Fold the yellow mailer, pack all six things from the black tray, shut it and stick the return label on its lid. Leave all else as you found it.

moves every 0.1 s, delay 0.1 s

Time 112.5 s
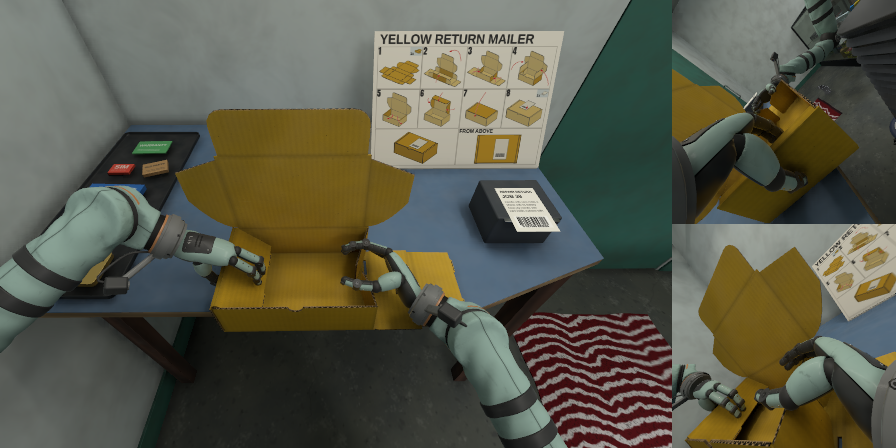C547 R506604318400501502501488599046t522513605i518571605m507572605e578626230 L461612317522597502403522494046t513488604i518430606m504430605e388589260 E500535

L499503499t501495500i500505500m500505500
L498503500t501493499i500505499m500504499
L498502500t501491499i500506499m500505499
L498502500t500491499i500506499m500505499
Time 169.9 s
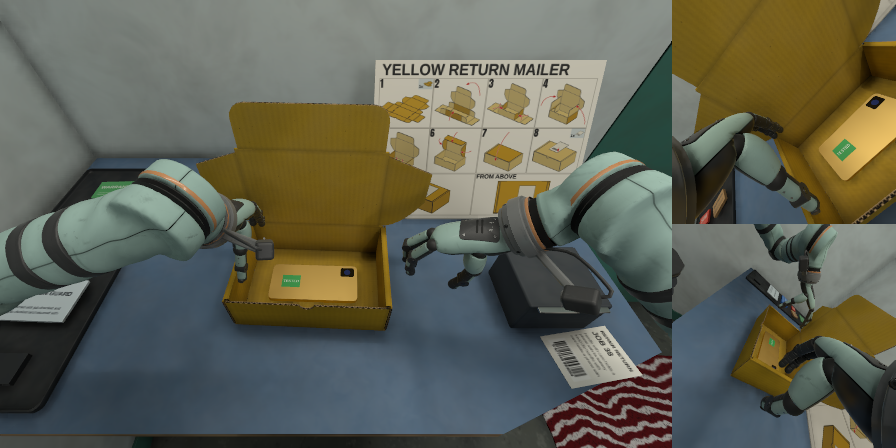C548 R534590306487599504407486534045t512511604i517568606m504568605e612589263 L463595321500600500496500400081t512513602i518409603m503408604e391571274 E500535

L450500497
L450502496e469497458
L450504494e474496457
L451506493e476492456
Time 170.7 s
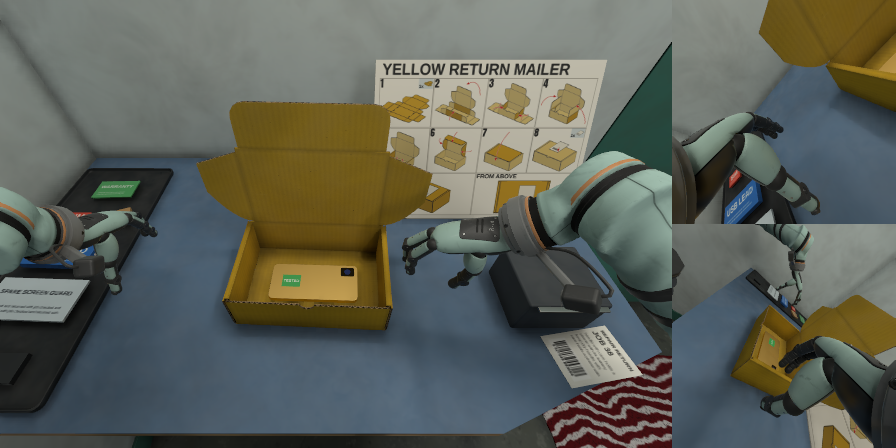C548 R534590306487599504407486534045t512511604i517568606m504568605e612590263 L419599317500600500495500400081t512513602i518409603m503408604e368562235 E500535

L450507493e495499468
L451507493e497505471
L451507492499499501500e500512477
L451507492e501513480
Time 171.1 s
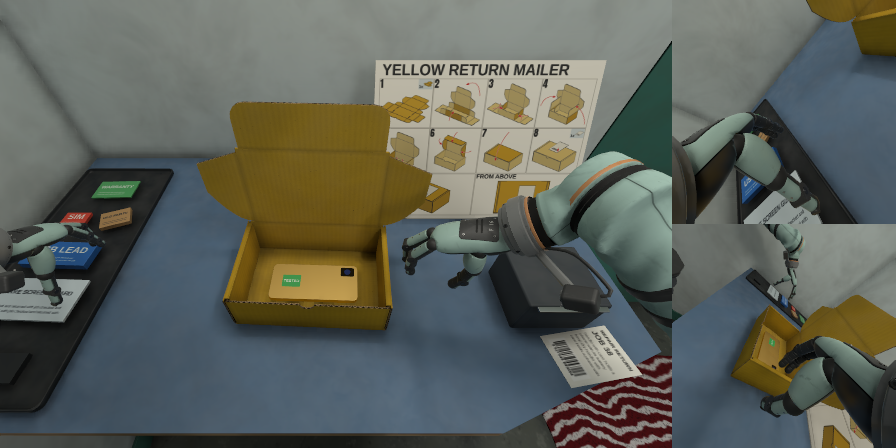C548 R534590306487599504407486534045t512511604i517568606m504568605e612589264 L397602314500600500495500400081t512513602i518409603m503408604e367564221 E500535

L451507493
L454506493500499500500
L471504495
hold
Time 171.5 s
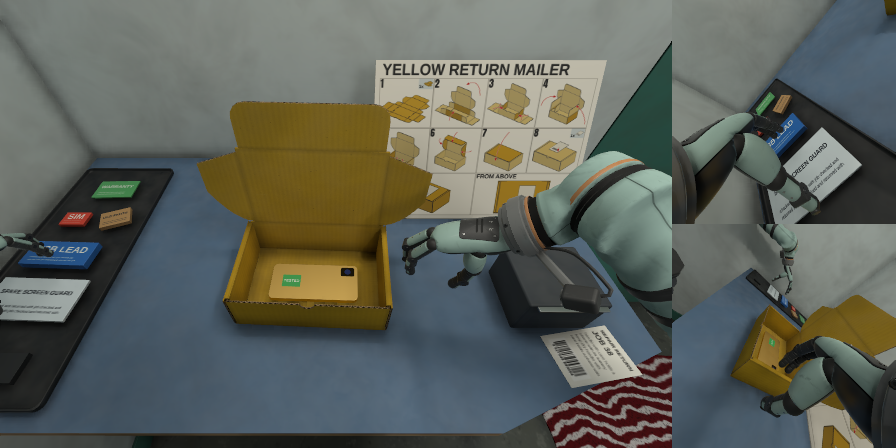C548 R534590306487599504407486534045t512511604i517568606m504568605e612590264 L376605311501600500497500400081t512513602i518409603m503408604e368568215 E500535

hold
L502498499
L501499499
L501505499
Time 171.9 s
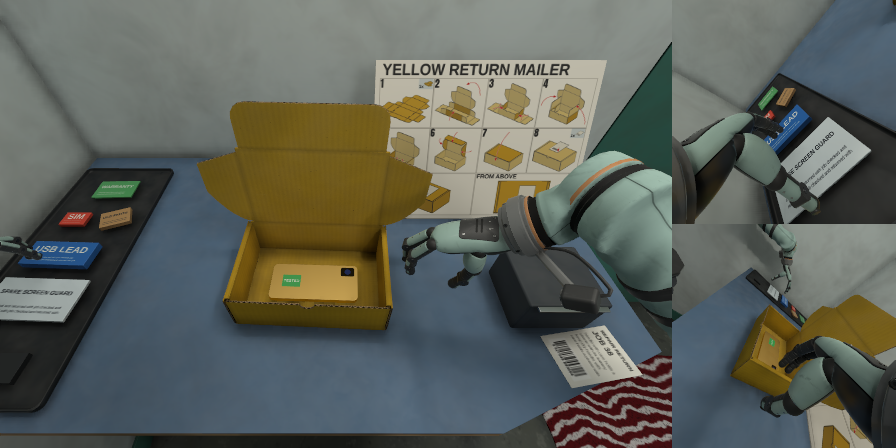C548 R534590306487599504407486534045t512511604i517568606m504568605e612589264 L375605311500600500497500400081t512513602i518409603m503408604e368568215 E500535

L501512499
L501516499
L501516499
L501516499
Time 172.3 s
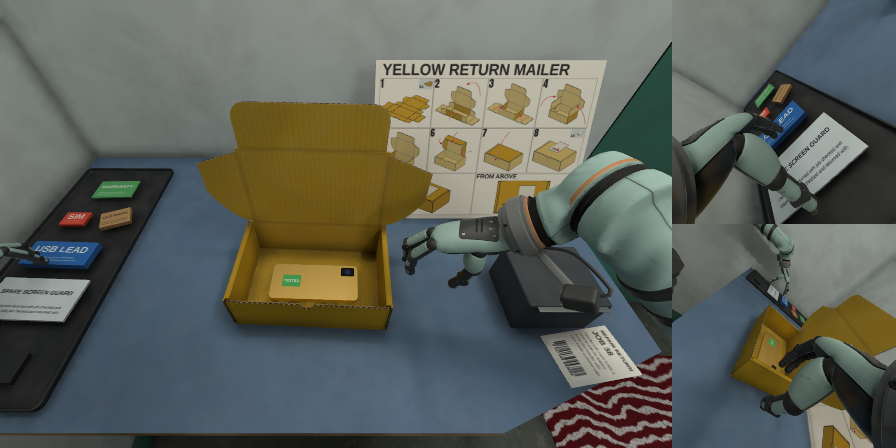C548 R534590306487599504407486534045t512511604i517568606m504568605e612589264 L375612311500600500497500400081t512513602i518409603m503408604e369572215 E500535

L500515499
L500509499
L501502499500501500500
hold
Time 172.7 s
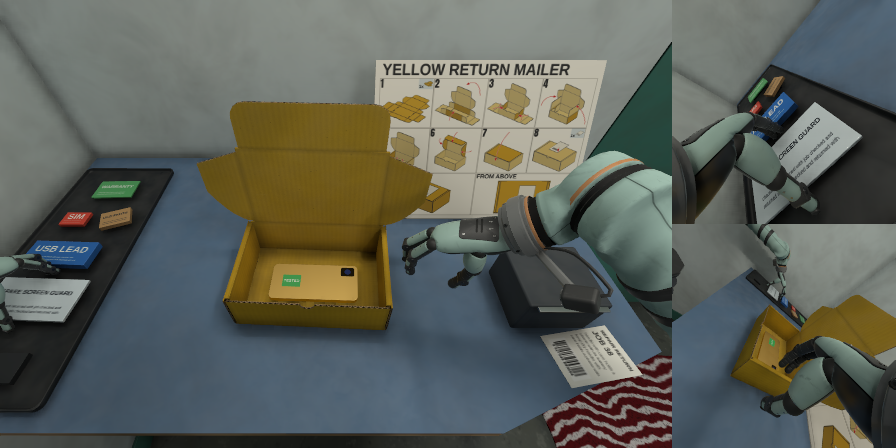C548 R534590306487599504407486534045t512511604i517568606m504568605e612589264 L375617311500600500497500400081t512513602i518409603m503408604e370575215 E500535

L501498499
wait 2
L501498499
L502498499
hold
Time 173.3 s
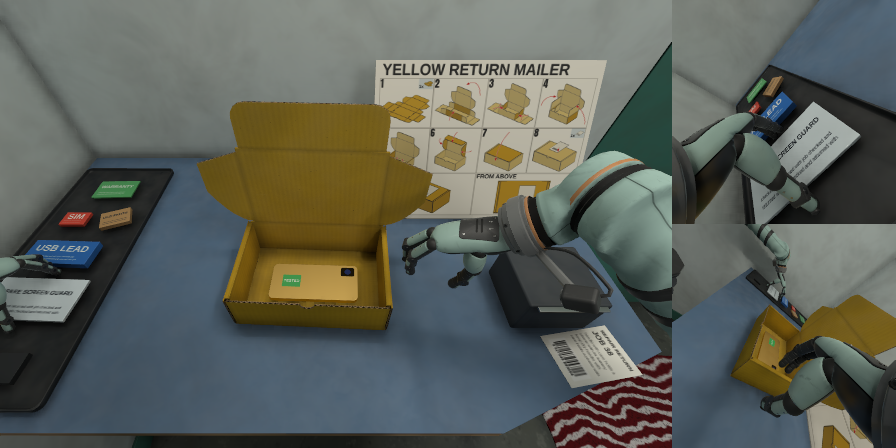C548 R534590306487599504407486534045t512511604i517568606m504568605e612590264 L375617312500600500496500400081t512513602i518409603m503408604e369575215 E500535

hold
Lt500497501i500502501m500502501
Lt500491502i500507502m500507501
Lt500487502i500511502m500512501
Lt500490501
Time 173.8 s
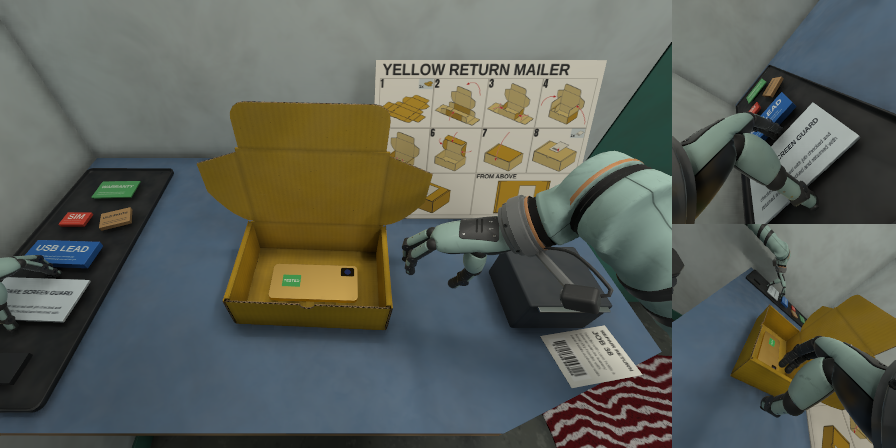C548 R534590306487599504407486534045t512511604i517568606m504568605e612589264 L375617312500600500496500400078t513505604i518416605m503414605e369575215 E500535

Lt500494500i500506500
Lt500497501i500502501m500501501
Lt500491501i499505501m500502500
Lt500485502i499508502m500504501
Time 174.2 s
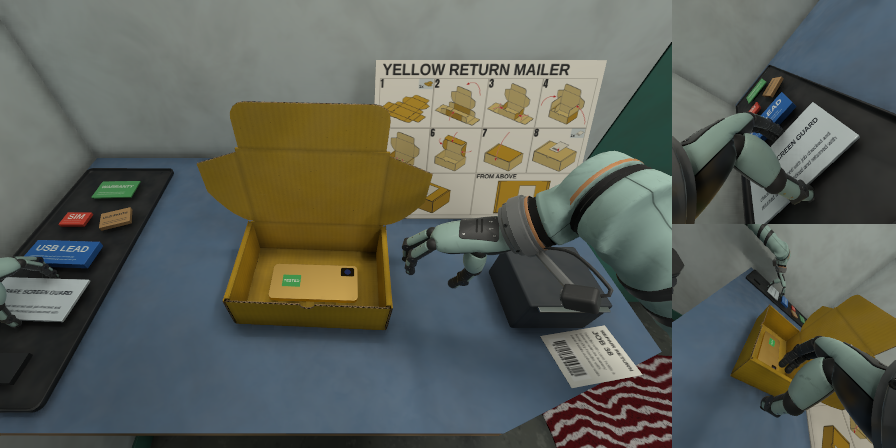C548 R534590306487599504407486534045t512511604i517568606m504568605e612589264 L375617312500600500496500400072t513503604i518418605m503418605e369575215 E500535

Lt501484501i499510501m500505500
Lt501484501i500510501
Lm500506500
hold
Lt500485501
hold
L501497499
L501488499
L501478499e497490502
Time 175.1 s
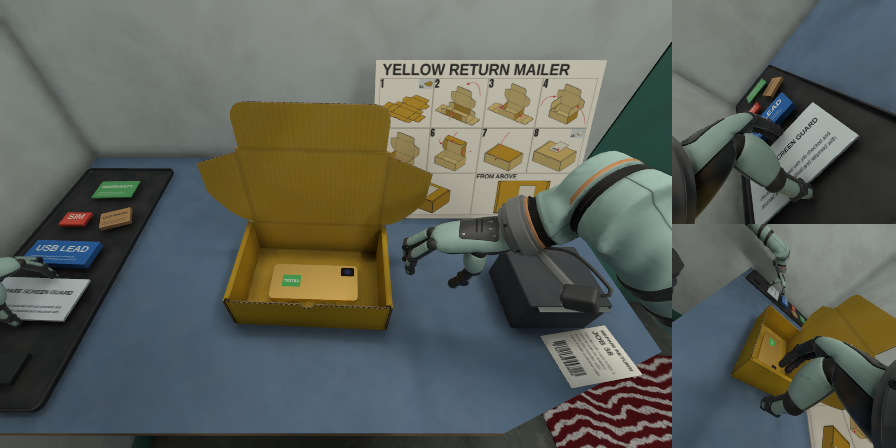C548 R534590306487599504407486534045t512511604i517568606m504568605e612589264 L375617311500600500496500400071t513502605i518418605m503418605e369573215 E500535

L505469499e496485503
L511464500e495479505
L526471502e496480509
L541482505e497483515
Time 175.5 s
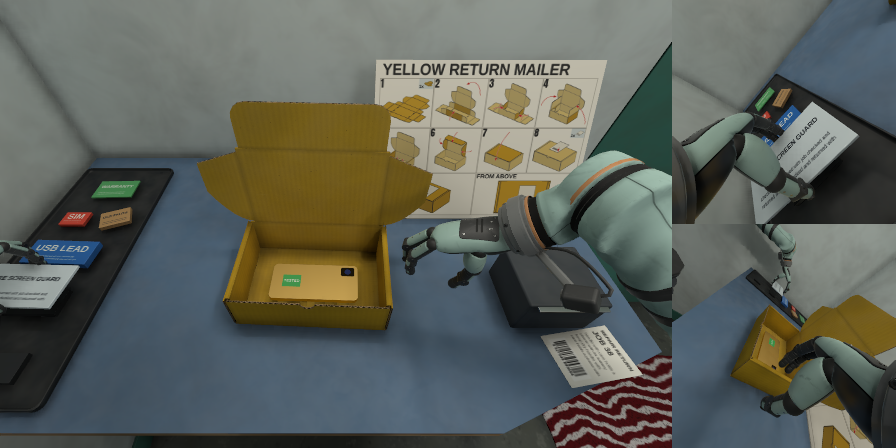C548 R534590306487599504407486534045t512511604i517568606m504568605e612589264 L379604312500600500496500400071t513502605i518418605m503418605e367566217 E500535

L548488506e498484520
L550491506500500500500e499485523
L551492506e501486528
L551492506e503490533
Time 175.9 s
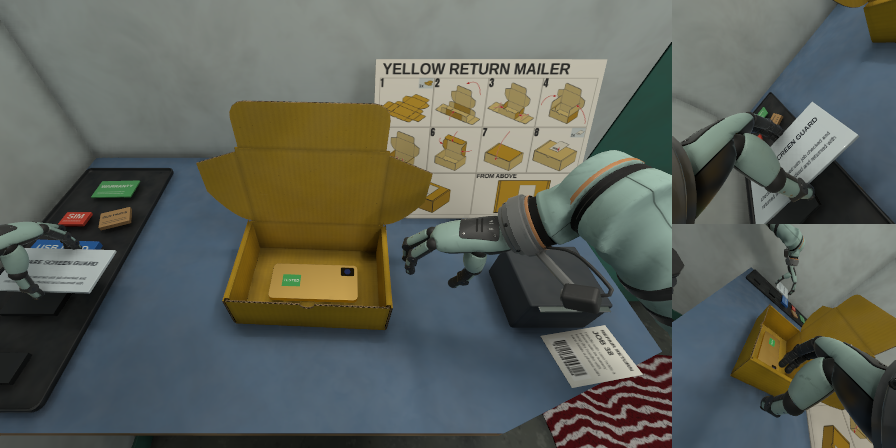C548 R534590306487599504407486534045t512511604i517568606m504568605e612589263 L400600315499600500496500400071t513502605i518418605m503418605e367559227 E500535

L551492506e506501537
L552493507e509513540
L552492507e514519544
L552492506
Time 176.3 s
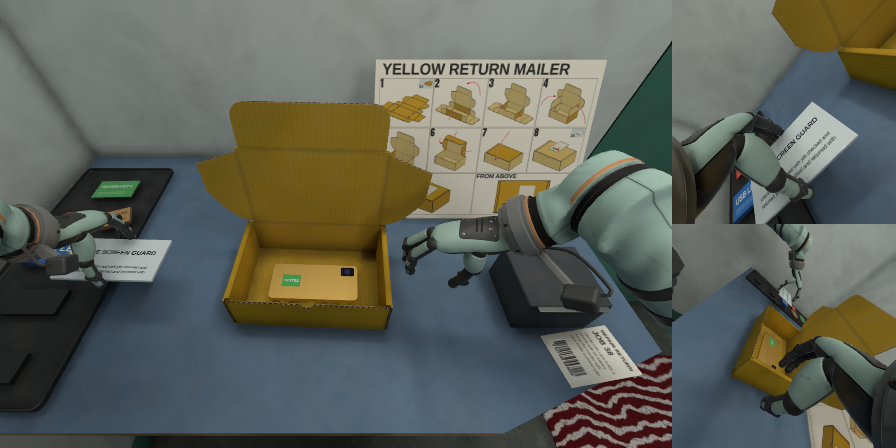C548 R534590306487599504407486534045t512511604i517568606m504568605e612589264 L422597318499600499496499400071t513502605i518418605m503418605e371562245 E500535

L552493506
L552493505
L551495503
L551496501
